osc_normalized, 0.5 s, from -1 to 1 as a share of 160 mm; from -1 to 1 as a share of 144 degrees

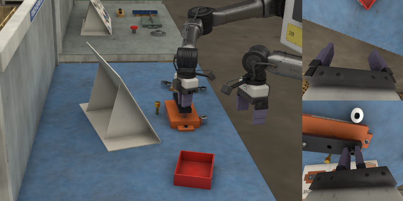R 569 24 93, 0 0 -100, -14 99 0, 16. L 491 369 191, 0 0 -100, 0 -100 0, 94. Base. Camera 1174 1531 787, -27 -88 -39, -96 29 2

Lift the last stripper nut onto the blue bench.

[0.002, -0.001, 0.025, 0.000, 0.000, 0.008, 1.00, 0.000, 0.000, 0.000, 0.000, 0.000, 0.000, -1.00, 0.000, 0.000, 0.000]
